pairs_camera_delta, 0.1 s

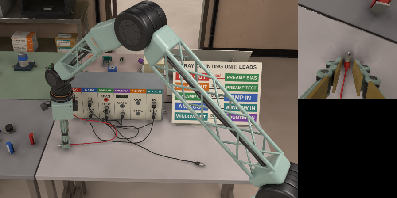R -365 185 1540, -7 82 57, -21 -57 79, 27. Camera 1087, 2 -81 -58

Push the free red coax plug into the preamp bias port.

position x=+0 y=+3 z=+2 rotation rx=+0.1 ry=+0.0 rz=+0.1 grip=-27
